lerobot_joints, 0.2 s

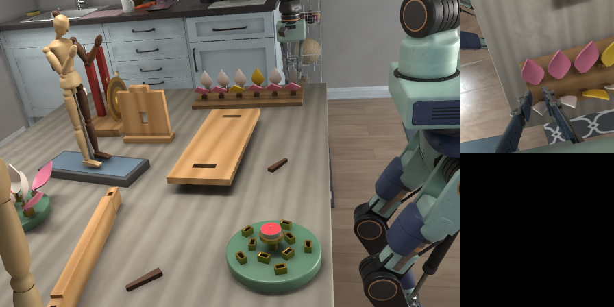R joints 57 41 11 95 -11 44 -130, 378 -400 93, 0 -1 -100, 100 0 0, 28. Torso joints 374. Base. Camera 297 1102 564, 20 -87 -46, -98 -17 -10
{"j1.pos": 56.9, "j2.pos": 41.2, "j3.pos": 11.1, "j4.pos": 95.2, "j5.pos": -11.1, "j6.pos": 44.5, "j7.pos": -130.3, "grip.pos": 20, "t1.pos": 374.5, "forward.pos": 0.0, "left.pos": 0.0, "turn_left.pos": 0.0}

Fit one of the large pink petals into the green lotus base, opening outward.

{"j1.pos": 56.3, "j2.pos": 44.3, "j3.pos": 10.5, "j4.pos": 95.5, "j5.pos": -11.9, "j6.pos": 41.2, "j7.pos": -129.5, "grip.pos": 20, "t1.pos": 374.6, "forward.pos": 0.0, "left.pos": 0.0, "turn_left.pos": 0.0}
